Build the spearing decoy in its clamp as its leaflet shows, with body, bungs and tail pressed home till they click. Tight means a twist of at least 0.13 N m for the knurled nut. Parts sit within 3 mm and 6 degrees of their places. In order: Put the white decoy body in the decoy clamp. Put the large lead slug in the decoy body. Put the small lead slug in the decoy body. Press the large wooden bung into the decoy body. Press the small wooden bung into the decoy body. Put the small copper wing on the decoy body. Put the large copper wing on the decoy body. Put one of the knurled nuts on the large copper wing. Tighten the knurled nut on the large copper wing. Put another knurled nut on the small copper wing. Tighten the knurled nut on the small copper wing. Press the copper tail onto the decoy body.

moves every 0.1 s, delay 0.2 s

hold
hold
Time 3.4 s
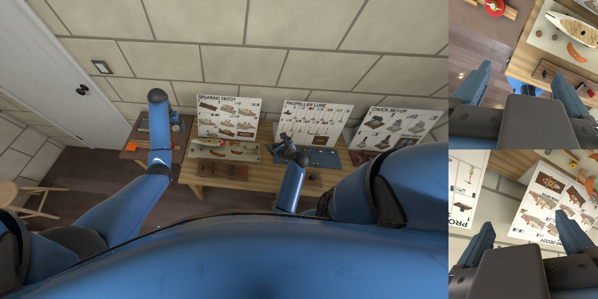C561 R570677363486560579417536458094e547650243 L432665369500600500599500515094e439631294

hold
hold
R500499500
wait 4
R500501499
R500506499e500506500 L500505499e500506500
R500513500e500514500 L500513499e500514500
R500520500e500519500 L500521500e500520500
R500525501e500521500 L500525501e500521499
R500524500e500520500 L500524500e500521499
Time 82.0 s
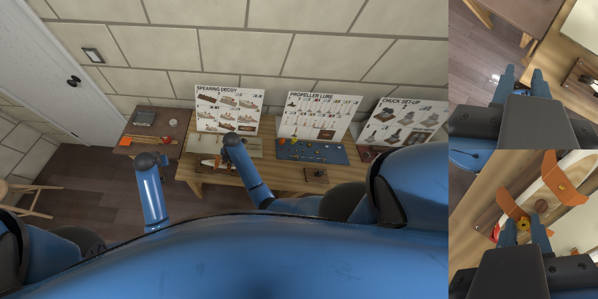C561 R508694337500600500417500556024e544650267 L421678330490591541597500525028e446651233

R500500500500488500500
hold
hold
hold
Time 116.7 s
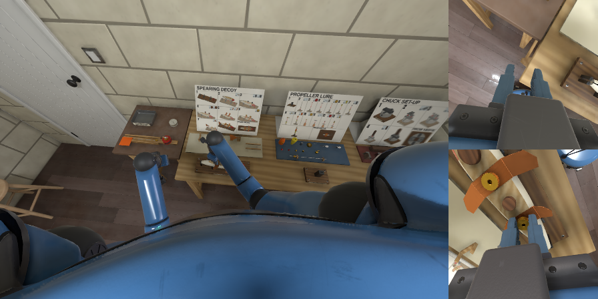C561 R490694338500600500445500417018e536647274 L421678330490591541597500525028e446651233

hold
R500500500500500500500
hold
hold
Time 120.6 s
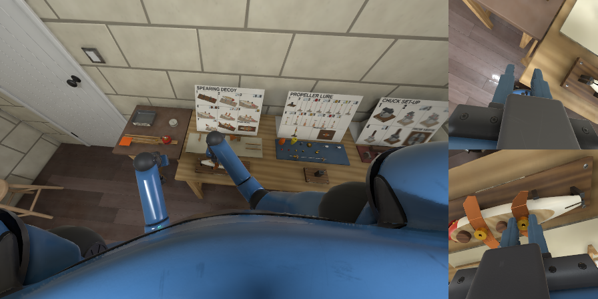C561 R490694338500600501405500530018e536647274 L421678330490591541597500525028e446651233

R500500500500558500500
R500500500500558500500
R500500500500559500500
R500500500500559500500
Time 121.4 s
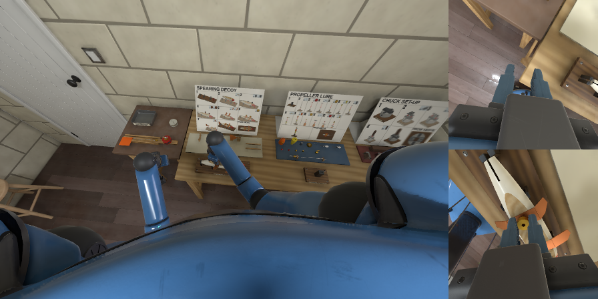C561 R490694338500600500549500587018e536647274 L421678330490591541597500525028e446651233

R500499500500558500500
R500499500500558500500
R500499500500559500500
R500499500500559500500
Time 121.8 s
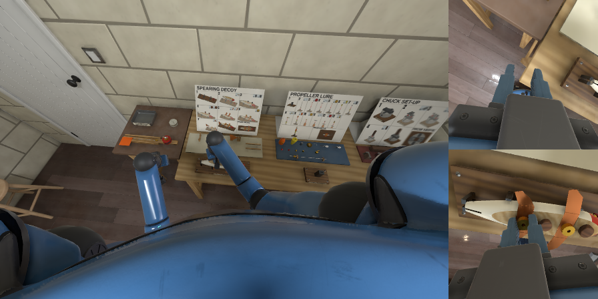C561 R490694338500600500599500516018e536647274 L421678330490591541597500525028e446651233

R500499500500558501500
R500499500500558501500
R500499500500559500500
R500499500500558500500
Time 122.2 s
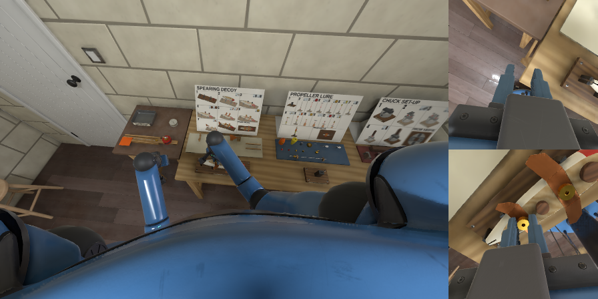C561 R490694338500600500574500433018e536647274 L421678330490591541597500525028e446651233

R500499500500558500500
R500499500500559500500
R500499500500558500500
R501499500500553500510
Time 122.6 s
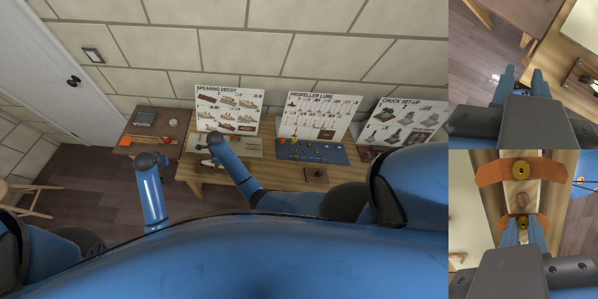C561 R489694338500600500494500400018e536647274 L421678330490591541597500525028e446651233

R500499500500533500506
R500499500500512500500
hold
R501500499500500500500
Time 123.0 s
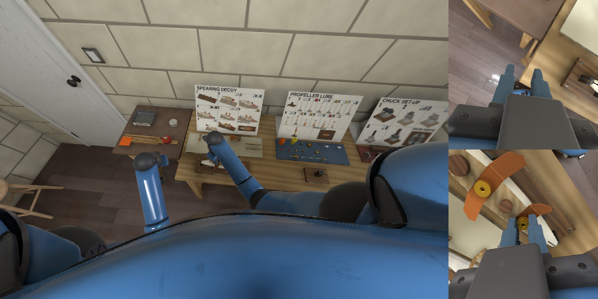C561 R490694338500600500436500423020e536647274 L421678330490591541597500525028e446651233

hold
R500500500
hold
hold
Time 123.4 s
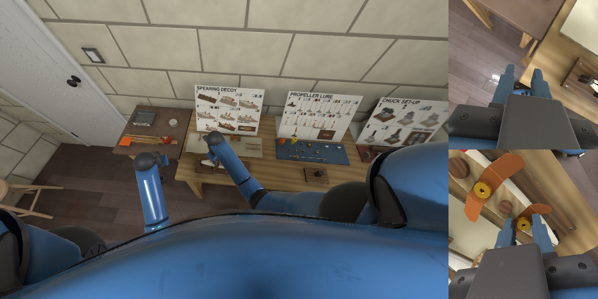C561 R490694338500600500436500423024e536647274 L421678330490591541597500525028e446651233

hold
R500500500500475500500
R500500500500451500500
R500499500500443500500
R500499499500442500500
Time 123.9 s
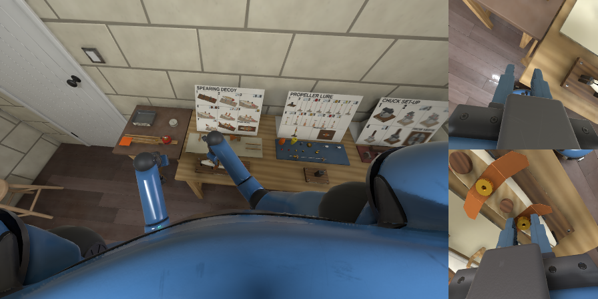C561 R490694338500600500449500414024e536647274 L421678330490591541597500525028e446651233

R500500499500441500500
R500500500500441500500
R500500500500442500500
R500500500500442500500
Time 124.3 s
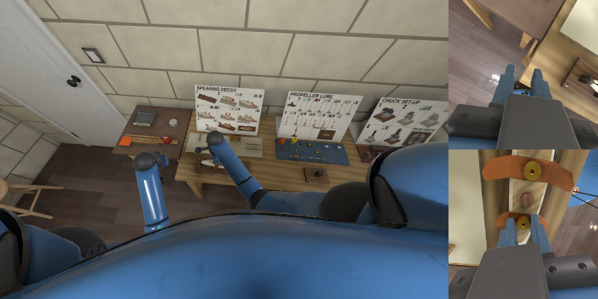C561 R490694338500600500534500406024e536647274 L421678330490591541597500525028e446651233

R500500500500442500500
R500499500500442500500
R500499500500442500500
R500500500500441500500
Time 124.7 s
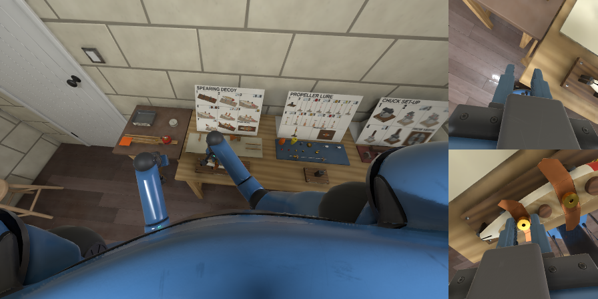C561 R489694338500600500595500468024e536647274 L421678330490591541597500525028e446651233

R501500500500441500500
R501500500501442500500
R500500499501442500500
R500500499500442500500
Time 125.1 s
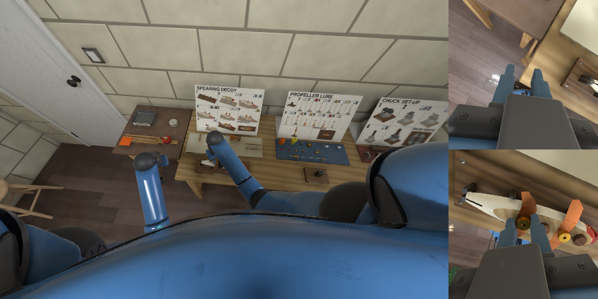C561 R490694338500600500590500544024e536647274 L421678330490591541597500525028e446651233

R500499500500442499500
R500499500500442499500
R500500500500441500500
R500500500500441500500
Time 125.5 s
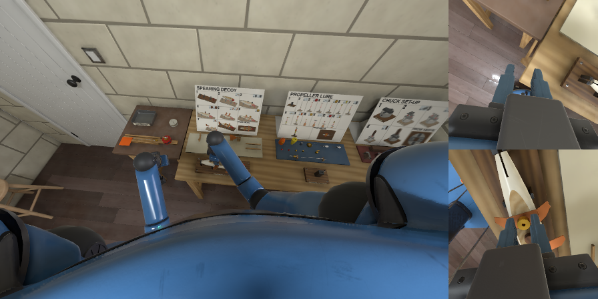C561 R490694338500600500511500599024e536647274 L421678330490591541597500525028e446651233

R500500500500442500500
R500500500500442500500
R500500500500442500500
R500499500500446500476
